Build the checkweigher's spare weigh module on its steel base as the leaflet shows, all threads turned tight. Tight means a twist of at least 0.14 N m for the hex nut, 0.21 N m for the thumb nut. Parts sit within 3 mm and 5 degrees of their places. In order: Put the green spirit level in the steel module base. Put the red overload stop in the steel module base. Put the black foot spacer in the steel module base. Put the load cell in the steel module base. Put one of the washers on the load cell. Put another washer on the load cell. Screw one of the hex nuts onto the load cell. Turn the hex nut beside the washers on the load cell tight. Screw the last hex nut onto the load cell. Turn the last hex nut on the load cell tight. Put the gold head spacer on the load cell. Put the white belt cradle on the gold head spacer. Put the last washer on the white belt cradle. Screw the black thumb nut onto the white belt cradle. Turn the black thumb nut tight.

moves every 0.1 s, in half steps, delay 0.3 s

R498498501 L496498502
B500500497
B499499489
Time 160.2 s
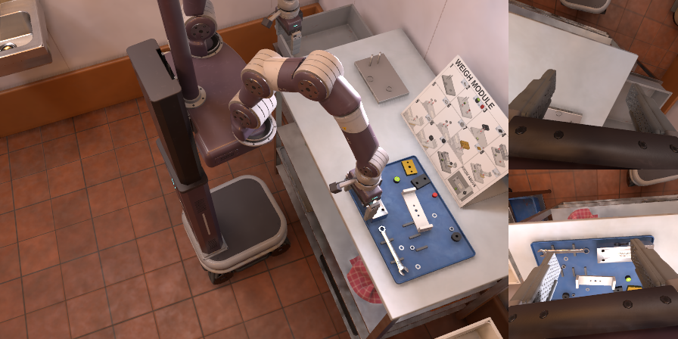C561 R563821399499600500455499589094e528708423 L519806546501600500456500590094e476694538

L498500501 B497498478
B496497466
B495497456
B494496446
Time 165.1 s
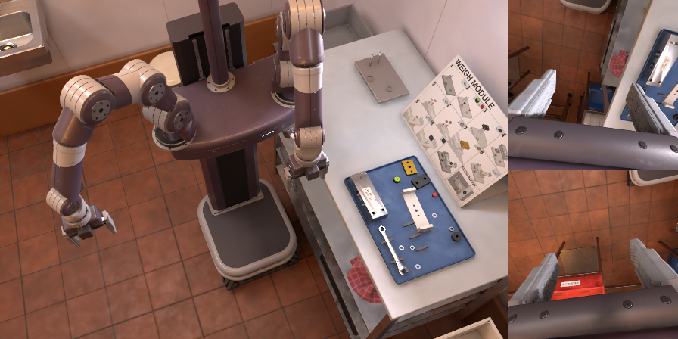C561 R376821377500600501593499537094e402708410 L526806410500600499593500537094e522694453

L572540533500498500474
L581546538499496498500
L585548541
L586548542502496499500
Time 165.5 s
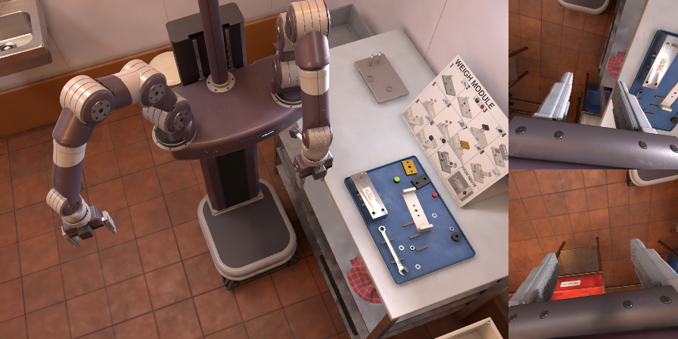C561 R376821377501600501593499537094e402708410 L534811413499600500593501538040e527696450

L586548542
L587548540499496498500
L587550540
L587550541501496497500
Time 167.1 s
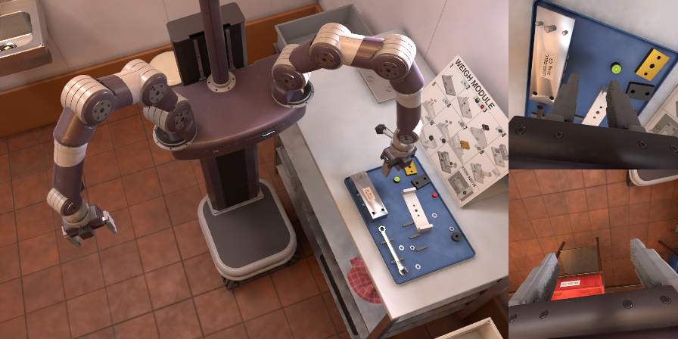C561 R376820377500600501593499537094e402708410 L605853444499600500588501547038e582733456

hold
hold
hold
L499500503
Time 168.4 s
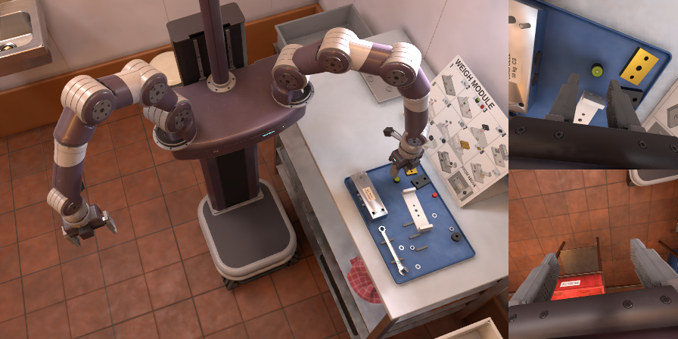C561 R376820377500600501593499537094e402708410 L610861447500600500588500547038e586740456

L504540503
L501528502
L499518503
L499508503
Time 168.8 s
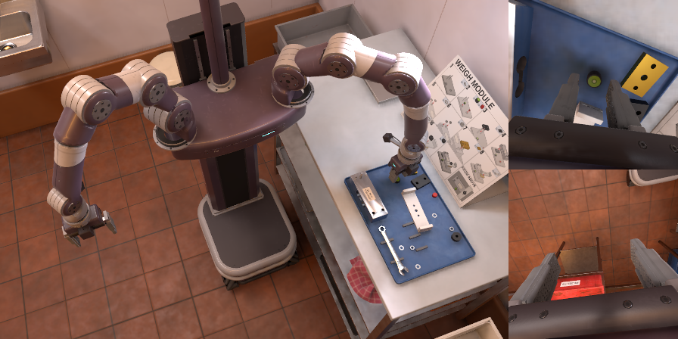C561 R376820377500600501593499537094e402708410 L612871447499600500588501548038e588750456

hold
hold
L498498501499500498496
hold
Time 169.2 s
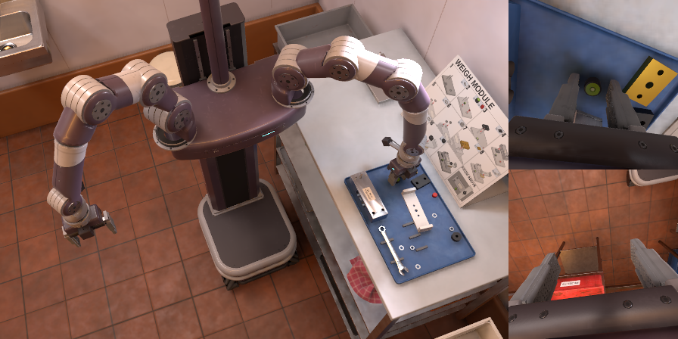C561 R376820377500600501593499537094e402708410 L612874447499600500588500548038e589752456

L498498501500500500496
L501498502500500500496
L501498502500500500496
L499498503500500500496
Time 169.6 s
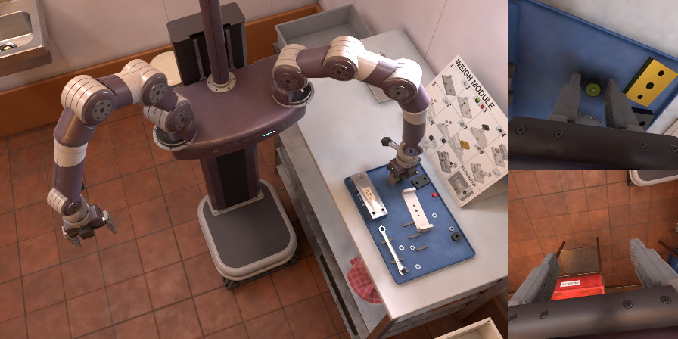C561 R376820377500600501593499537094e402708410 L612874447500600500588500548032e589752456

L498498501500500500496
L498498501500500500496
L500500500500500500496
L501500502500500500496
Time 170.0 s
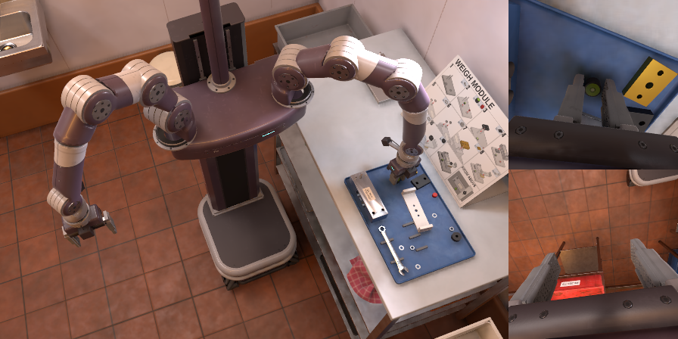C561 R376820377500600501593499537094e402708410 L612874447500600500588500548024e589752456

hold
L498500501500500500496
L498500501500500500505
hold
hold
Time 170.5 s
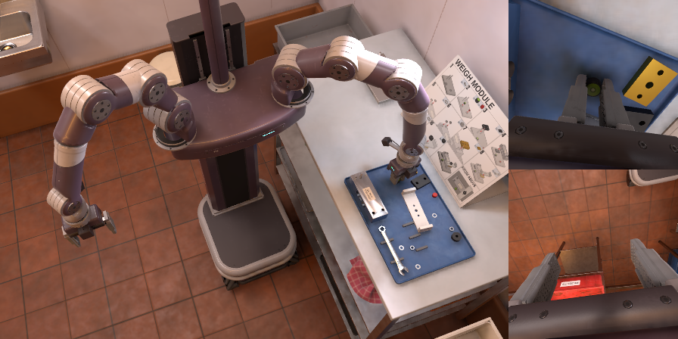C561 R376820377500600501593499537094e402708410 L612874447500600500588500548020e589752456

hold
L499480503
L499462507
L497454535500498500500
L493458568498496501500
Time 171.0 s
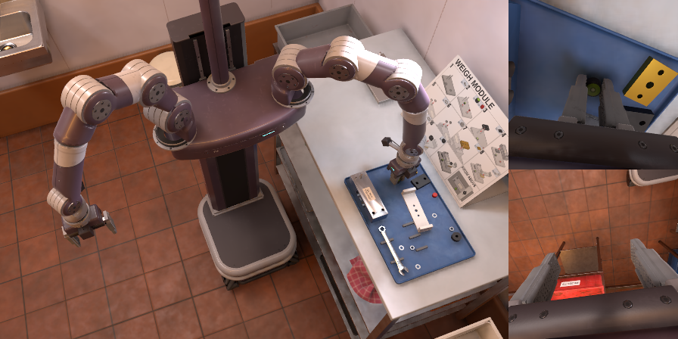C561 R376820377500600501593499537094e402708410 L612874447500600500588500548020e588751456

L492468591498494501500
L492480605501494502500
L491488607503494501500
L491490607502494499500
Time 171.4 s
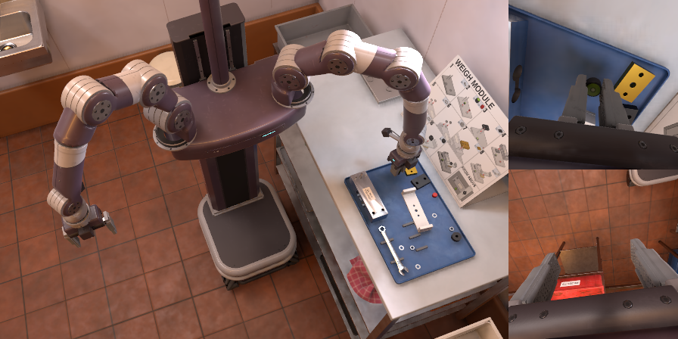C561 R376821377500600501593499537094e402708410 L611865456500600499587500550020e588742465

L489492608500494500500
L489492608500494500500
L492490609503494501500
L492490609503494501500
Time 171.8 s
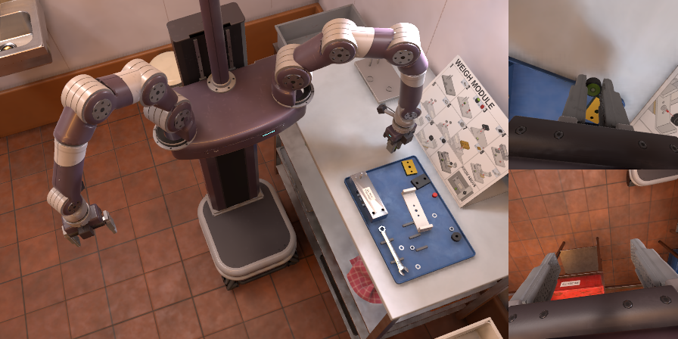C561 R376820378500600501593499537094e402708410 L609863479500600499585500553020e589739482

L492490609
L491492607502494499500
L491492607502494499500
L491490607503494501500
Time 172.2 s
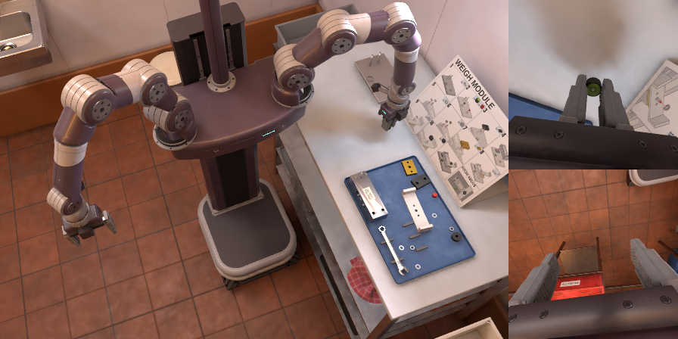C561 R376820378500600501593499537094e402708410 L608861501500600499582501557020e586738499

L492490609501494502500
L492490609500494500500
L492492609502494499500
L493492608503494501500
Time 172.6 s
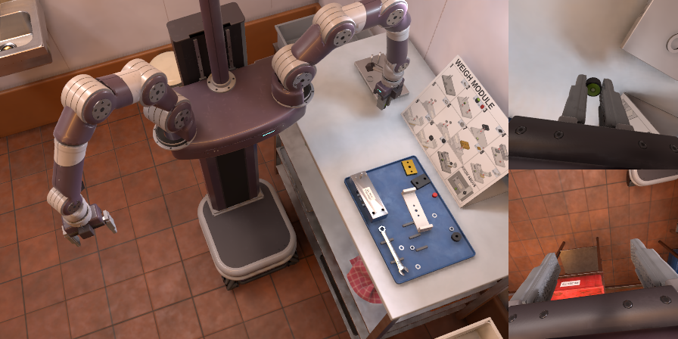C561 R376820378500600501593499537094e402708410 L606859524500600499580500560020e581738514

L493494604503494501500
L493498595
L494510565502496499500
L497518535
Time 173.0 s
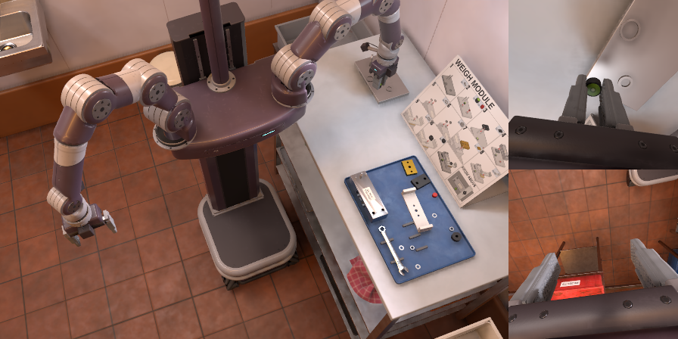C561 R376820378500600501593499537094e402708410 L604858546500600499577501563020e576741527

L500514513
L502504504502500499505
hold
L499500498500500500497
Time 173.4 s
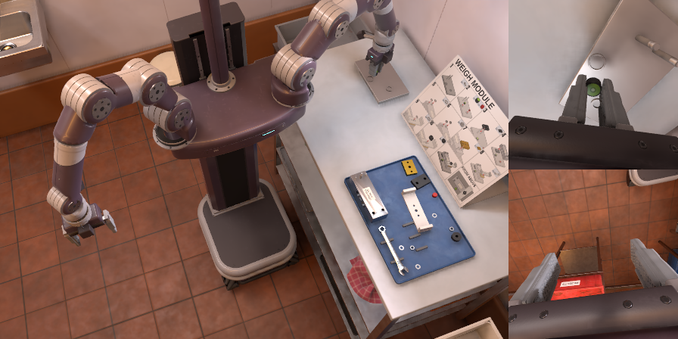C561 R376820378500600501593499537094e402708410 L603860558500600499576501565016e574746532

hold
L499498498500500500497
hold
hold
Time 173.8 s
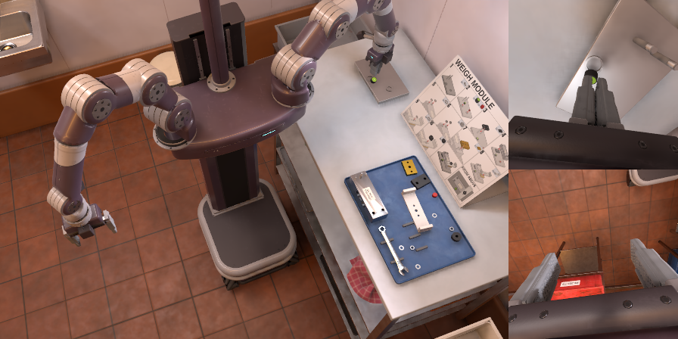C561 R376820378500600501593499537094e402708410 L603860558500600500576500565006e574746532

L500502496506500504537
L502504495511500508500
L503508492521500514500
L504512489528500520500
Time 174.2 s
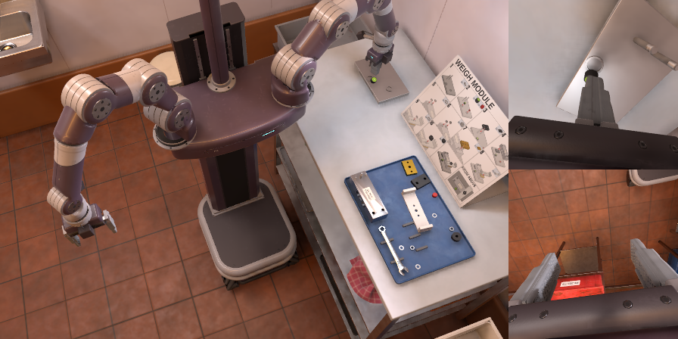C561 R376820378500600501593499537094e402708410 L603860558500600500576500565003e574746531

L505514487530502521500
L505512488530502521500
L505508491526500516500
L504504494519500511500
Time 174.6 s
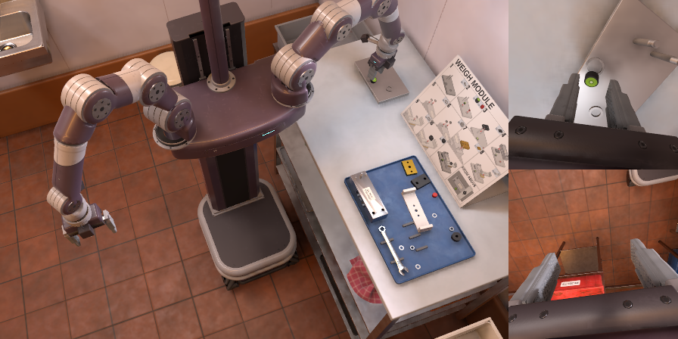C561 R376820378500600501593499537094e402708410 L604862557489598515576498565037e580749524

hold
L497500499504500503500
hold
hold
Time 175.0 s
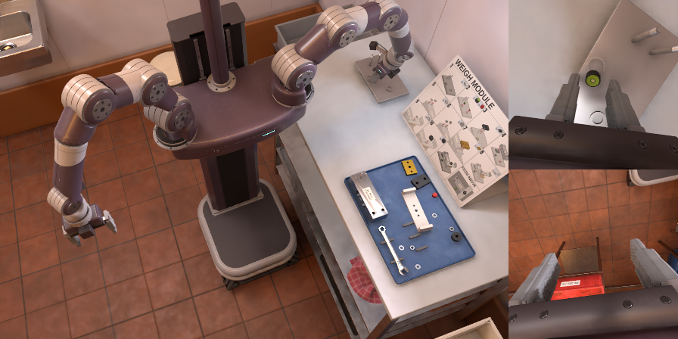C561 R376820378500600501593499537094e402708410 L605864555479593530576496564037e584753518

hold
hold
L501496497
L500496496
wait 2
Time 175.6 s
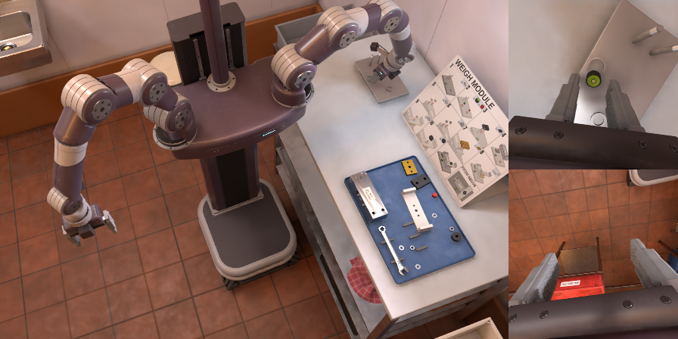C561 R376820378500600501593499537094e402708410 L605864555479593531576496564037e584753518

hold
L496512504498500496500
L494524510497500495500
L492526511
L495520509
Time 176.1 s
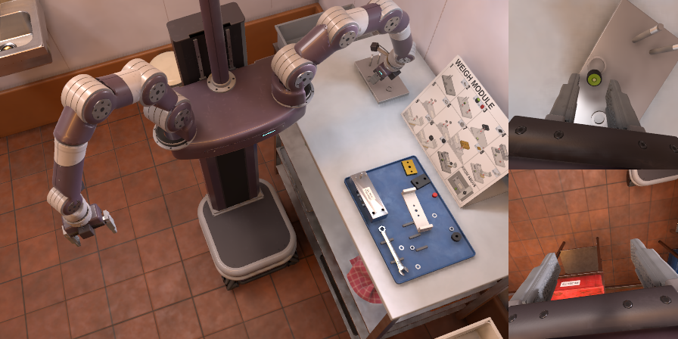C561 R376820378500600501593499537094e402708410 L605864555479593531576496564037e584753518

hold
hold
L499498498
L499498498500500500496
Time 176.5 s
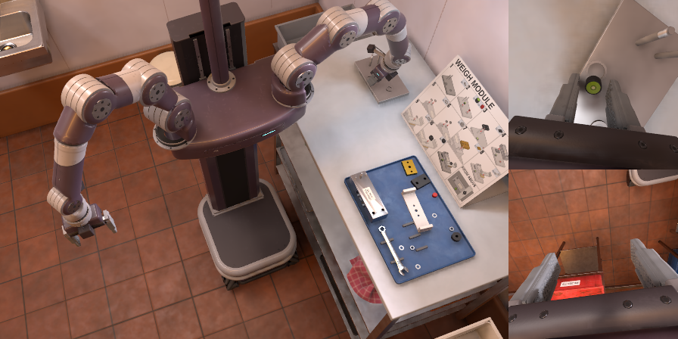C561 R376820378500600501593499537094e402708410 L604870557481594530576495564037e584757520

hold
L500498500500500500496
hold
L497500499500500500496
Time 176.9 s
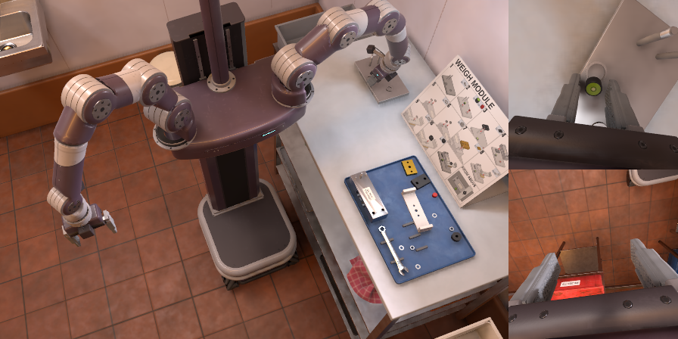C561 R376820378500600501593499537094e402708410 L604869557481593530576495564033e584757520

hold
L499498498500500500496
hold
L500498500500500500496
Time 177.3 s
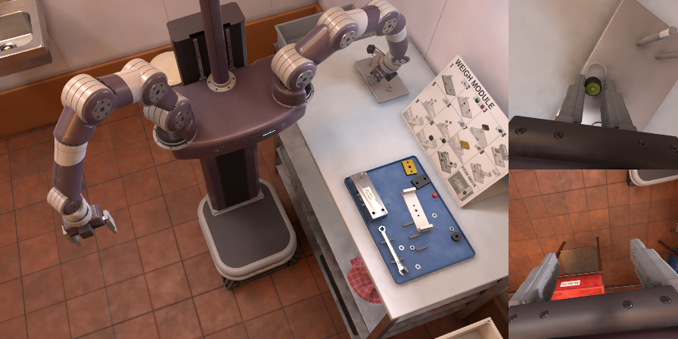C561 R376820378500600501593499537094e402708410 L604870557481594530576495564025e583757520

hold
L500498500500500500496
L499498498500500500505
hold
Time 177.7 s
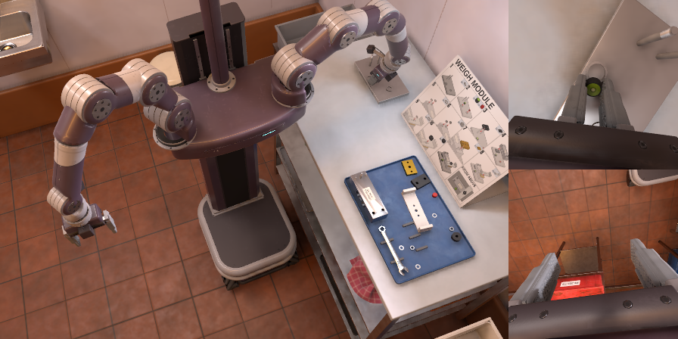C561 R376820378500600501593499537094e402708410 L604870557481594530576495564021e584757520

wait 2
L501492497
L503486496
L499484498494500496500
L495486503488500493500
L493486508480500487500
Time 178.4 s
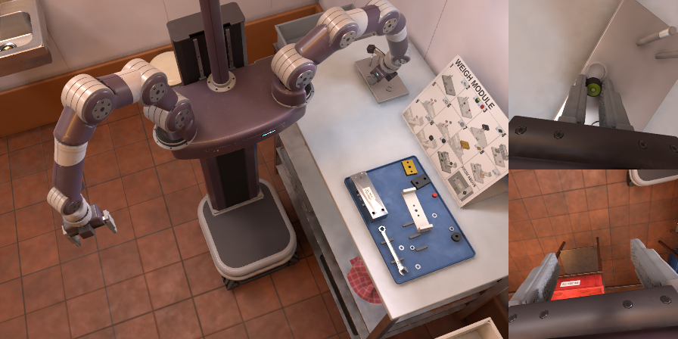C561 R376820378500600501593499537094e402708410 L604868556481594530576495564021e584756520

L490482512474500484500
L489478514471498481500
L489478514471498481500
L492482511477500485500
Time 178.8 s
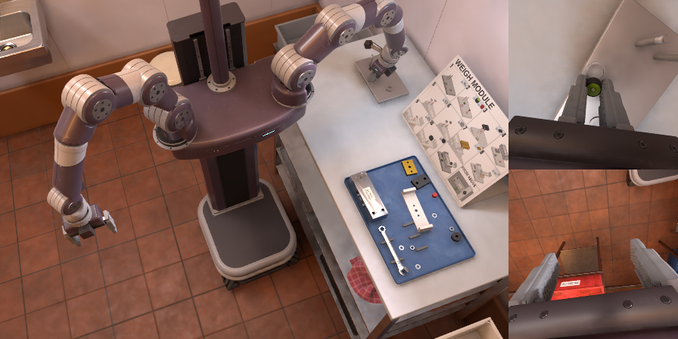C561 R376820378500600501593499537094e402708410 L603865558488598517576498565021e580751526

L495486507486500489500
L497492504493500495500
hold
hold
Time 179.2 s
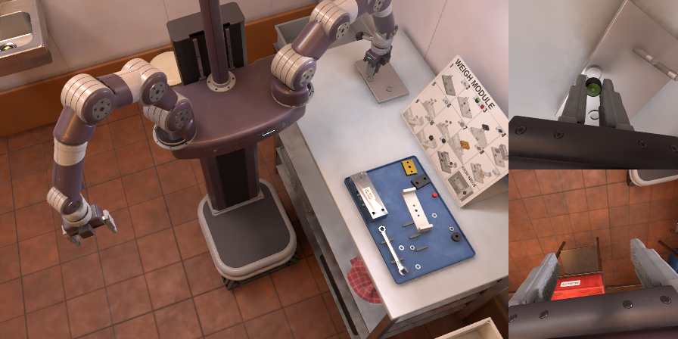C561 R376820378500600501593499537094e402708410 L601862560499600501576500565021e574747533

hold
L501514497
L501528497
L499532498
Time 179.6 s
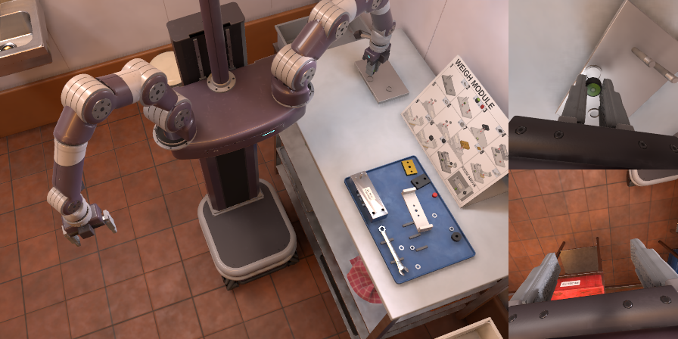C561 R376820378500600501593499537094e402708410 L601862561500600500576500565021e573747533

L500526500
L499520498
L499514498
L499510498
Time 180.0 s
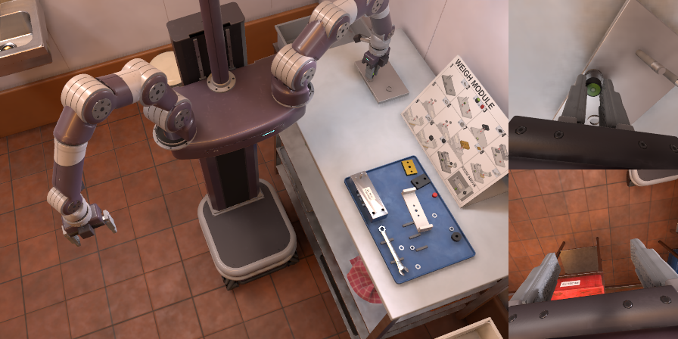C561 R376820378500600501593499537094e402708410 L601868561500600500576500565021e574752534

L500508500
hold
L499502498
hold
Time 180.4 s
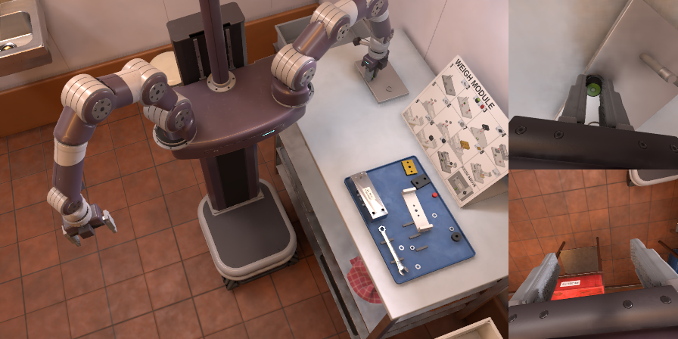C561 R376820378500600501593499537094e402708410 L601870561500600500576500565021e574755534

hold
L499500498500500500510
hold
hold
hold
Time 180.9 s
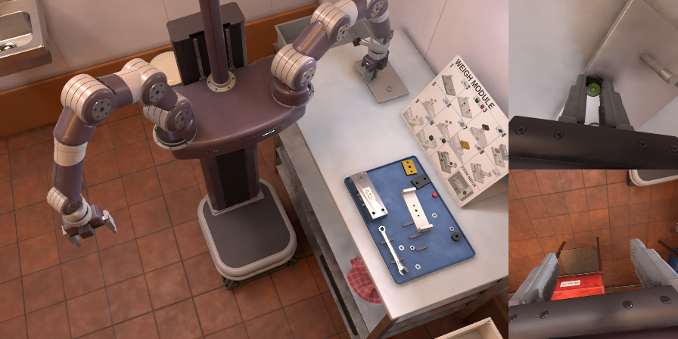C561 R376820378500600501593499537094e402708410 L601871561500600500576500565031e574755534

L499486498
L501468497
L507454479500494500500
L516454443500486500500
L525464412500478500500
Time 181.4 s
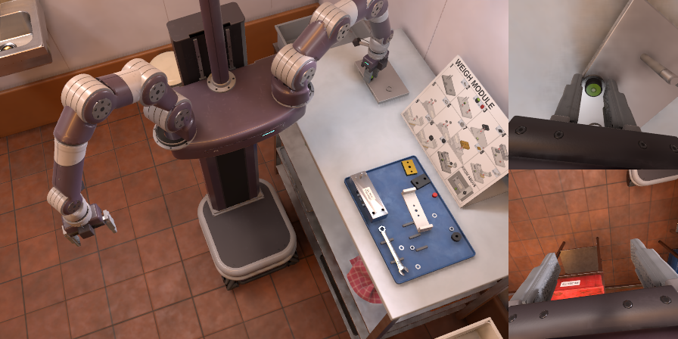C561 R376820378500600501593499537094e402708410 L601869561500600500576500565031e574752534

L531478395498472501500
L533486390498470501500
L533490390498470501500
L532490388498472501500
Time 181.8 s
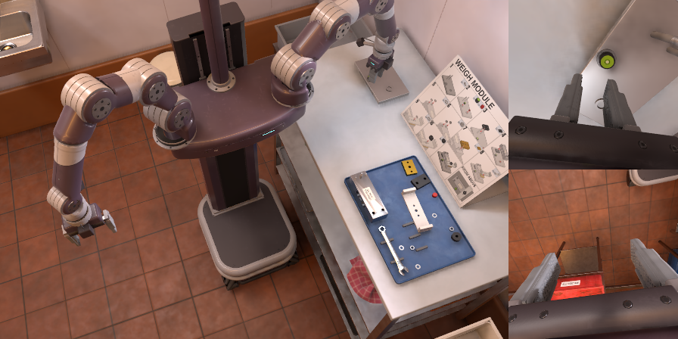C561 R376820378500600501593499537094e402708410 L605861548500600501568499573031e578743524

L533490390500472500500
L533490390500470500500
L533490390498470501500
L534490387497470499500
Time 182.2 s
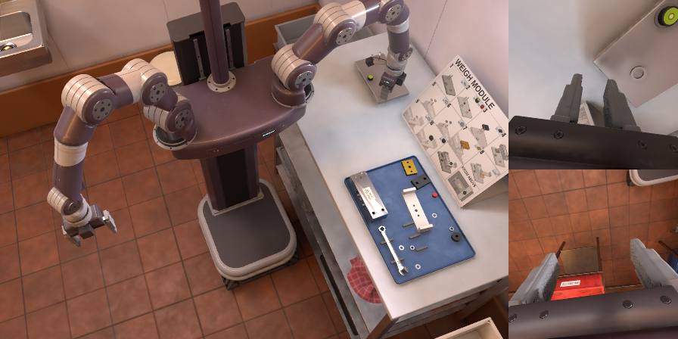C561 R376820378500600501593499537094e403708410 L612859525500600500551500586031e585739509

L534490389497472499500
L533490390498472501500
L533490390500470500500
L534490389499470498500
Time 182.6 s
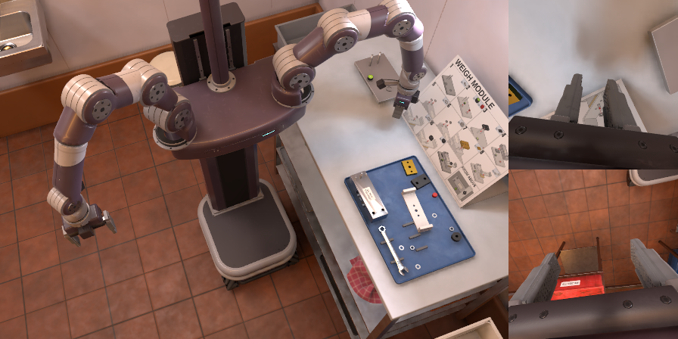C561 R376820378500600501593499537094e402708410 L619857502500600500531499595031e589738493

L534490389497470499500
L533490390498470501500
L535490391500472500500
L535490391499472498500
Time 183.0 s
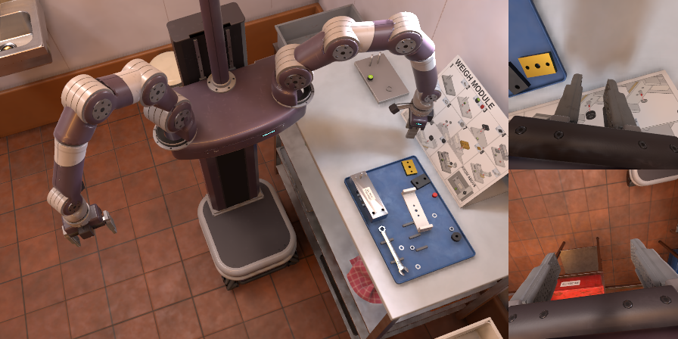C561 R376820378500600501593499537094e402708410 L626855479500600501511499599031e590738478

L534490389497470499500
L534492389497470499500
L533498390497472499500
L529518405499476498500
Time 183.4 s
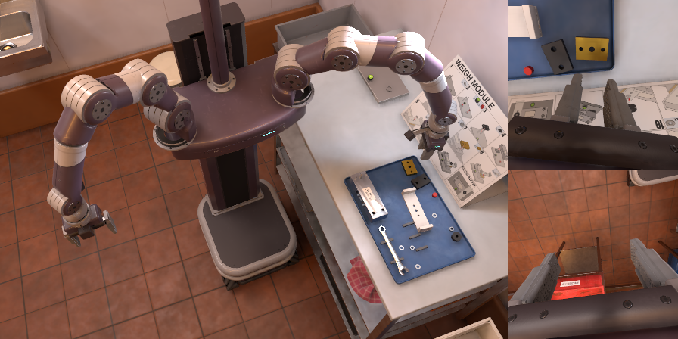C561 R376820377500600501593499537094e402708410 L633853456500600501490499599031e591742463

L522550431499480498500
L514568460497488499500
L505562484
L501540497
